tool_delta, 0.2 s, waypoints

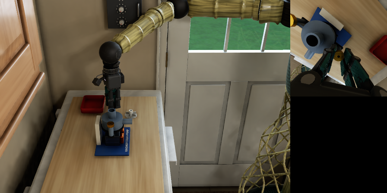R -133 723 1165, 0 100 0, -38 0 93, 23. Base. Camera 1738, 0 51 86, 100 0 0

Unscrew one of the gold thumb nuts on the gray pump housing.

R500499500500500507514 B500500500
